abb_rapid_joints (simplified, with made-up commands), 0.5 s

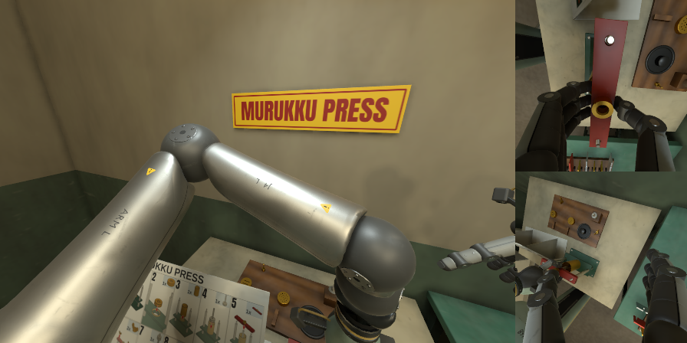R joints 150 53 -125 103 -71 45 -149, 513 -254 1146, 15 38 -91, 42 -86 -29, 126, tips 0 -75 145, 23 74 147, 0 74 147, -23 74 147. L joints 124 7 -99 119 -68 26 25, 355 -39 971, 0 0 -100, 100 1 0, 25, tips 0 24 144, 23 -19 145, 0 -19 145, -23 -19 145. Torso joints 647. Base. Head 22 19. Camera 138 34 1417, 88 36 -32, 38 -93 0
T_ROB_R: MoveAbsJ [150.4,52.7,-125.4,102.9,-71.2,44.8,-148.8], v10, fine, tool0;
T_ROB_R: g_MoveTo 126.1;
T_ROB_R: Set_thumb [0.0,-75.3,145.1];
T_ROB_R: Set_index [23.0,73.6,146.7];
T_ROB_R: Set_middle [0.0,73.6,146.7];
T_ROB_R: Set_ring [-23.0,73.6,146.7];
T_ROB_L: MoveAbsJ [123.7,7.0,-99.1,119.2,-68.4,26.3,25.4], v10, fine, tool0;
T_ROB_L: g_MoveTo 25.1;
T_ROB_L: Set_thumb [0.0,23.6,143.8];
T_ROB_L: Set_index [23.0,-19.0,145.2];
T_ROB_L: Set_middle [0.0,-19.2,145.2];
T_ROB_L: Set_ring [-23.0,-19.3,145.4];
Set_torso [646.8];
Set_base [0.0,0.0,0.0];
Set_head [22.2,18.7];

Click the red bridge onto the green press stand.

T_ROB_R: MoveAbsJ [150.6,52.7,-125.3,103.0,-71.3,44.9,-148.7], v10, fine, tool0;
T_ROB_L: MoveAbsJ [124.9,7.1,-99.1,119.6,-68.1,27.5,25.7], v10, fine, tool0;
T_ROB_L: g_MoveTo 10.1;
T_ROB_L: Set_thumb [0.0,-15.1,122.8];
T_ROB_L: Set_index [23.0,0.8,138.3];
T_ROB_L: Set_middle [0.0,0.8,138.1];
T_ROB_L: Set_ring [-23.0,1.5,138.2];
